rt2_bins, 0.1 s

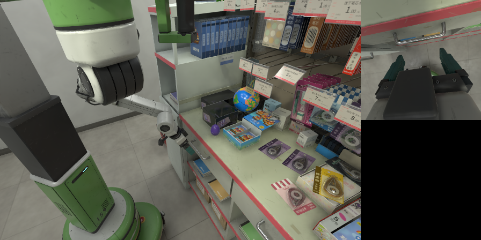R 364 356 824, 33 33 -88, 71 -71 0, 94. Camera 607 -300 1491, -31 76 -57, 94 34 -7

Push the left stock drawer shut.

1 128 128 128 128 128 128 1
